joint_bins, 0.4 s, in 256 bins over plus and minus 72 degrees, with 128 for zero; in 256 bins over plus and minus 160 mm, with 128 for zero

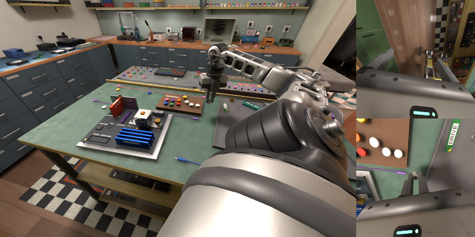R joints 122 105 -112 91 -98 99 35, 276 -599 102, 0 0 -100, -75 -67 0, 14. L joints 135 68 -105 94 -71 115 -151, 380 384 317, 0 0 -100, 0 -100 0, 110. Torso joints 414. Base. Head -55 40. Camera 89 -70 437, 44 -63 -64, -82 -57 0

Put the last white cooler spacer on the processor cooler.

128 110 121 137 138 123 152 0 128 128 128 128 128 128 128 255 129 128 128 128 128 128
